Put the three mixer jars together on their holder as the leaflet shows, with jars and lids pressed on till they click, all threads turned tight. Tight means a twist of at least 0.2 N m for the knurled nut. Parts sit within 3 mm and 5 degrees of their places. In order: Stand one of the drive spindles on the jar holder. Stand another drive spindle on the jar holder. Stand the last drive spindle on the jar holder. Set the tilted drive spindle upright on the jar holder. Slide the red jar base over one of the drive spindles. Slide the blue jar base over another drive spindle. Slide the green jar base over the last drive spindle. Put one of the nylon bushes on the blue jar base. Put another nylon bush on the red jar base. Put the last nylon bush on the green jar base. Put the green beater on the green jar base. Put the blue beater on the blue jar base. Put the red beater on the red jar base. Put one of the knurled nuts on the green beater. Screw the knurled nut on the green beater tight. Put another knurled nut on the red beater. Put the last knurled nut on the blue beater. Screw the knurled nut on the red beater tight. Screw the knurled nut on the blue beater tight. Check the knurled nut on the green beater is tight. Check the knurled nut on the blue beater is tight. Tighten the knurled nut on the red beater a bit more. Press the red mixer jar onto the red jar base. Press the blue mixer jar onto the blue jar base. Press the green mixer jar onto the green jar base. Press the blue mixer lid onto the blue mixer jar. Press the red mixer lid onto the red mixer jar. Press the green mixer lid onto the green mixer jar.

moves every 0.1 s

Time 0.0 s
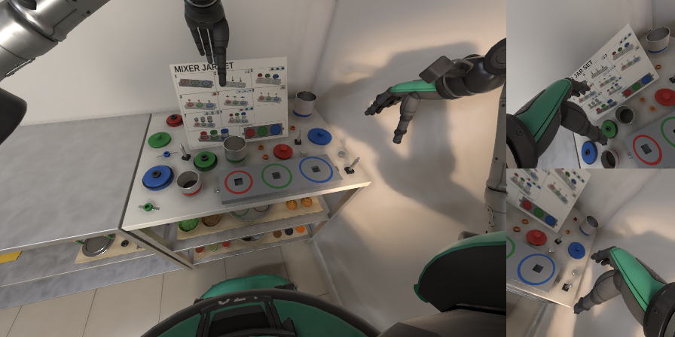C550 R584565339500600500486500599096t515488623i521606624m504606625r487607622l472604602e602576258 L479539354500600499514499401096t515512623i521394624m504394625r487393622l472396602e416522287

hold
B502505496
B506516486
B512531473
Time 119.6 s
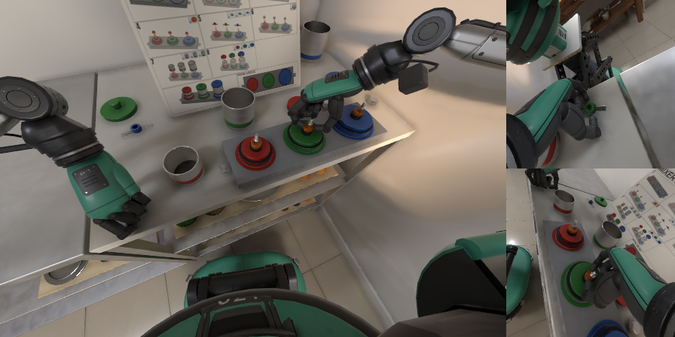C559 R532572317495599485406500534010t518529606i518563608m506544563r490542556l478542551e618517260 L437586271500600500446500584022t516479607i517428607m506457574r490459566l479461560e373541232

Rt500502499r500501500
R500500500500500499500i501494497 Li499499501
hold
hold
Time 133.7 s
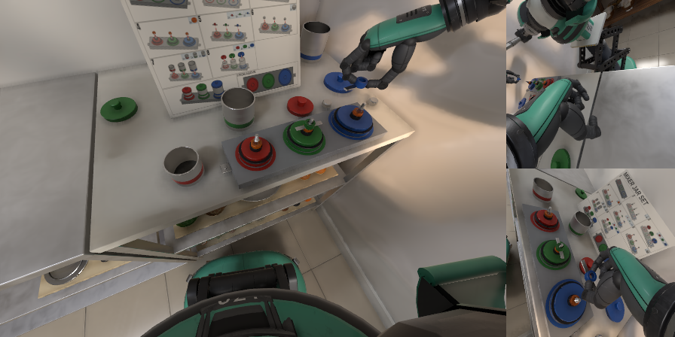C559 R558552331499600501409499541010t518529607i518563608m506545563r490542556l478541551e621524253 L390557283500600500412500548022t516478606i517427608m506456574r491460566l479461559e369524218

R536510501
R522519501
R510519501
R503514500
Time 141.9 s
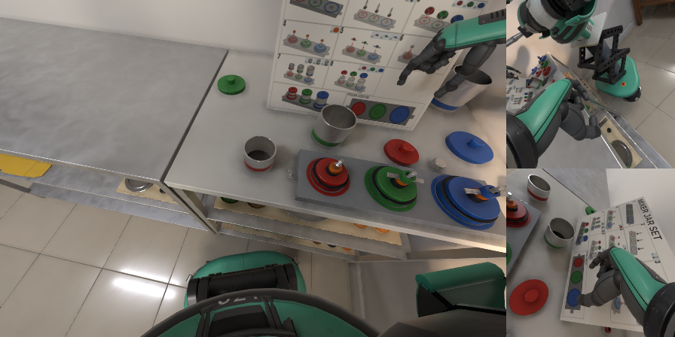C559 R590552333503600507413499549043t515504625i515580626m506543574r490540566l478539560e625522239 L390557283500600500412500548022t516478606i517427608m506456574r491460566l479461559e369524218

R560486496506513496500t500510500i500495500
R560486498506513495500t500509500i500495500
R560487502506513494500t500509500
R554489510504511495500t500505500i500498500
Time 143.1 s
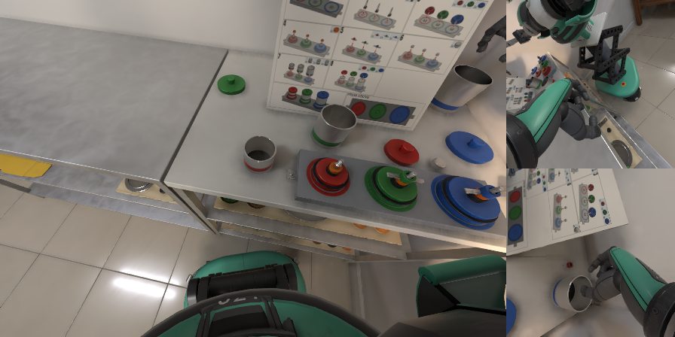C559 R641544357520597515438500579019t515522624i515570625m506543575r490540566l479539560e618522260 L390557283500600500412500548022t516478606i517427608m506456574r491460566l479461559e369524218

R497510539501504499500
R492514536501501498500
R486518532502498498500
R481522526502495498500
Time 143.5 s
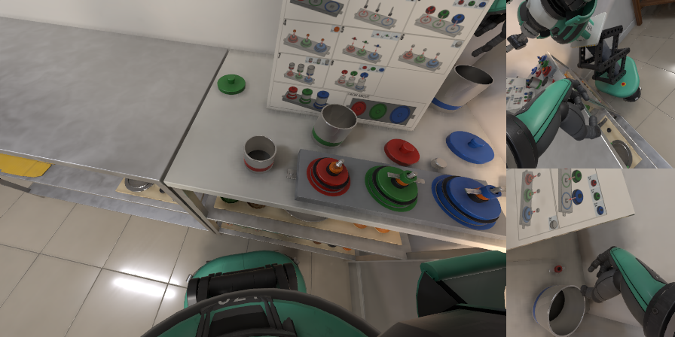C559 R640549370521596515440501580019t515523624i516570625m506543575r490540566l479539560e610521274 L390557283500600500412500548022t516478606i517427608m506456574r491460566l479461559e369524218

R479524520502494498500
R479527513502494498500
R482531506501495498500
R490532496501496499500
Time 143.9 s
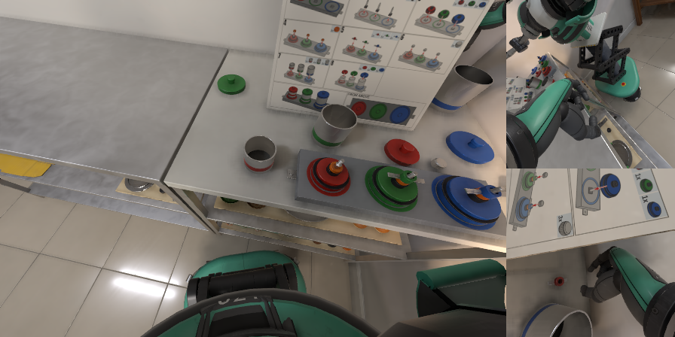C559 R630562378523595519433501575019t515523624i516570625m506543575r490540566l479539560e609527276 L390557283500600500412500548022t516478606i517427608m506456574r491460566l479461559e369524218

R497530488
R502523486501499500500
R502515490
R501509495
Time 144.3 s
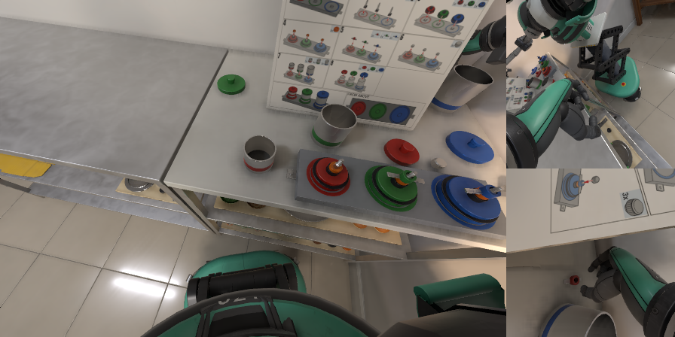C559 R630572373523595521432500573019t515523624i516570625m506543575r490540566l479539560e614531268 L390557283500600500412500548022t516478606i517427608m506456574r491460566l479461559e369524218

R500506498
R500504500
hold
R500500500
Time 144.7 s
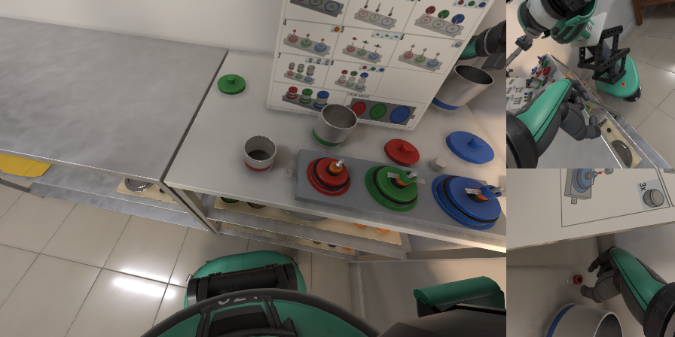C559 R630574373523595521432500573019t515523624i516570625m506543575r490540566l479539560e614532268 L390557283500600500412500548022t516478606i517427608m506456574r491460566l479461559e369524218

hold
hold
R501506500
R502517500500501500500
R501520500
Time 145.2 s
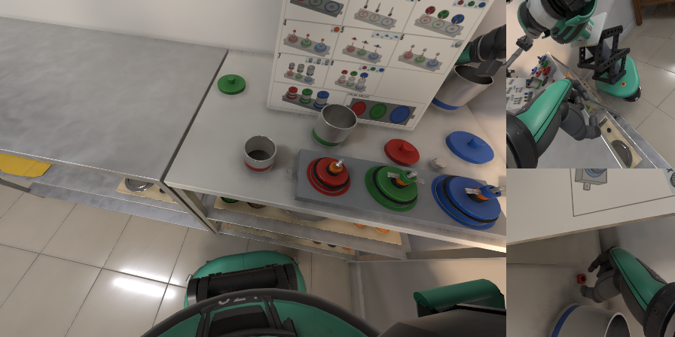C559 R630577373523595521432500573019t515523624i516570625m506543575r490540566l479539560e614533268 L390557283500600500412500548022t516478606i517427608m506456574r491460566l479461559e369524218

R500516500
R500508500
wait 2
R500501500
hold
Rt500504500i500497500
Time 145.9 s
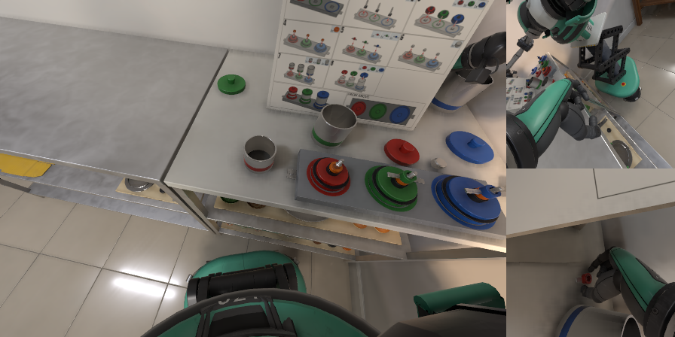C559 R630581373523595521432500574019t515523624i516570625m506543575r490540566l479539560e614534268 L390557283500600500412500548022t516478606i517427608m506456574r491460566l479461559e369524218

R500501500500499500500t500506500i499496500
R500500500500498500500i499496500
Rt501505500i500495500
Rt501505500i501495500
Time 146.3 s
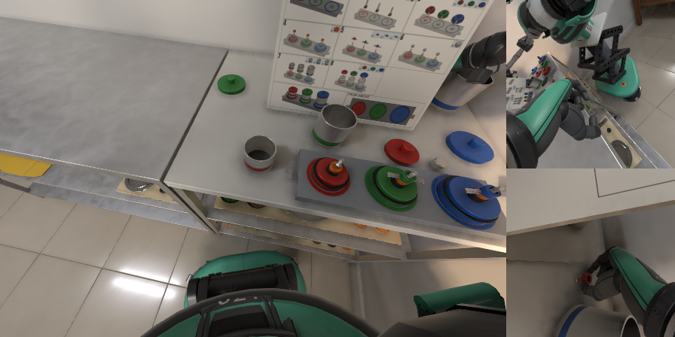C559 R630581373523595521431500572012t515527625i515566625m506543575r490540566l479539560e613534268 L390557283500600500412500548022t516478606i517427608m506456574r491460566l479461559e369524218

Ri501495500
Rt500502499i500498499
Rt501506498i501494498m500500498r500500498l500500498
R501501499t501509497i501491497m500500497r500500497l501500497
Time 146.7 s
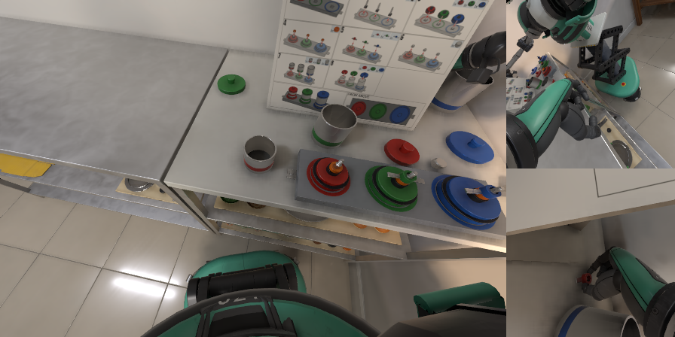C559 R630581373523595521431500572010t515528624i515564625m506543574r490540566l479539560e614534268 L390557283500600500412500548022t516478606i517427608m506456574r491460566l479461559e369524218

Rt501506499i500495499m500500497r500500497
R500498500t501503499i500497499m500500497r500500497l501500497
R498491502m500500497
R497481504500501501500m500500497r500501498l500501498e499491503
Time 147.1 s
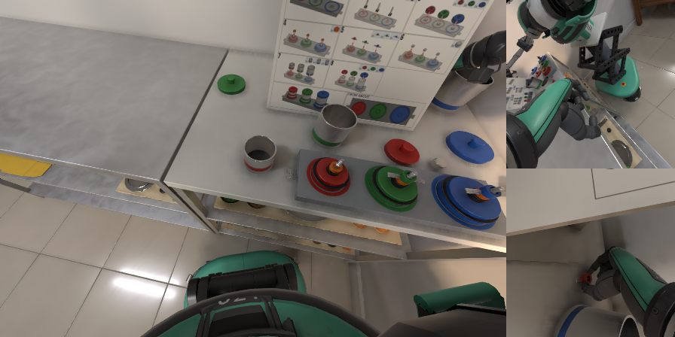C559 R630580373522595521431500572010t515529624i515564625m507544570r490540562l479539556e613534268 L390557283500600500412500548022t516478606i517427608m506456574r491460566l479461559e369524218

R496471505499504502500
R497465506498506503500
R502463505498504502500
R508464502499502501500
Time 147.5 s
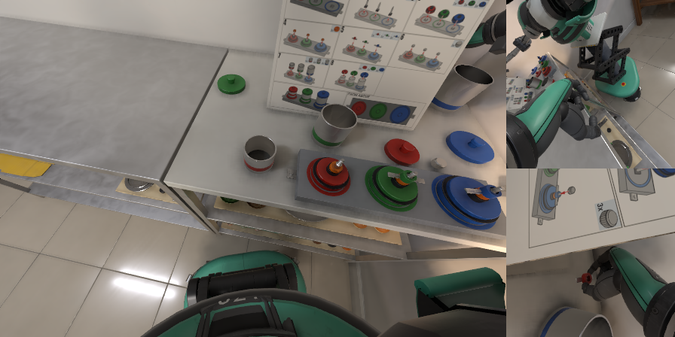C559 R630567375521596518435500576010t515529624i515564625m507544568r490541561l479540555e611529272 L390557283500600500412500548022t516478606i517427608m506456574r491460566l479461559e369524218

R516467497500500499500
R521469494501499498500
R523471490502498498500
R521474485502498498500
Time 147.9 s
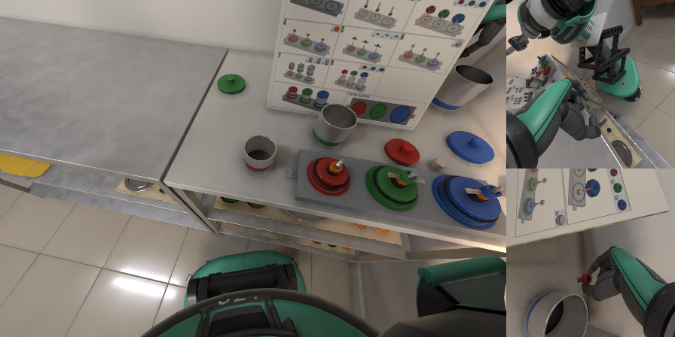C559 R637553373522596519435500576010t515529624i515564625m507544568r490541561l479540555e609523275 L390557283500600500412500548022t516478606i517427608m506456574r491460566l479461559e369524218

R516475476501497498500
R507477467500493499500
R494481457499487501500
R483486450498482503500
